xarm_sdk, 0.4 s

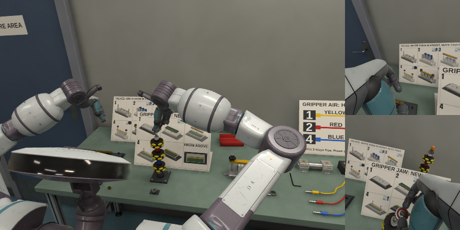R 729 -6 285, -2 33 -94, 98 -16 -7, 12, tips 25 35 133, 26 79 136, 9 56 79. L 770 292 303, 20 -31 -93, -84 -54 0, 17, tips 24 -32 133, 26 -84 136, 9 -55 93. Base. Camera -213 -333 798, 88 24 -41, 23 -97 -6
right.set_servo_cartesian([729.4, -6.0, 284.6, -175.5, -18.8, 79.4])
right.set_gripper_position(87)
right.move_thumb(24.5, 34.8, 133.3)
right.move_index(26.0, 79.0, 135.5)
right.move_middle(8.9, 56.0, 79.5)
left.set_servo_cartesian([770.2, 292.4, 302.8, -179.8, -21.7, -57.3])
left.set_gripper_position(124)
left.move_thumb(24.1, -31.6, 133.2)
left.move_index(25.5, -84.4, 135.6)
left.move_middle(8.7, -54.5, 92.5)
base.move(0.0, 0.0, 0.0)

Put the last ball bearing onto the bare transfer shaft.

right.set_servo_cartesian([730.3, 5.3, 276.9, -172.7, -16.3, 77.6])
right.set_gripper_position(61)
right.move_thumb(25.0, 37.4, 131.8)
right.move_index(27.0, 75.0, 133.6)
right.move_middle(8.9, 56.0, 78.7)
left.set_servo_cartesian([770.3, 292.7, 302.8, -179.8, -21.8, -57.3])
left.set_gripper_position(125)
left.move_thumb(24.3, -31.3, 133.0)
left.move_middle(8.7, -54.1, 91.8)
base.move(0.0, 0.2, 0.0)
